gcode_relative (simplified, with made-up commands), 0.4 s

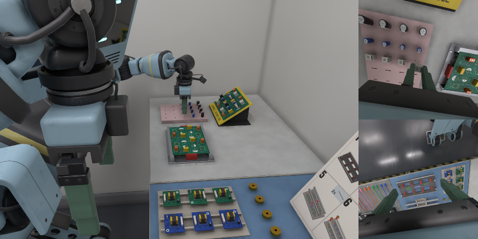R 317 -385 347, 0 0 -100, 0 100 0, 110. L 521 419 59, 1 -1 -100, -5 -100 0, 18. Base. Camera 392 -643 570, 9 88 -47, 100 -10 1

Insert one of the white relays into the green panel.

T2 G91 G1 X6.2 Y-45.4 Z16.7 A0.5 B-0.1 C-30.1 S9.5
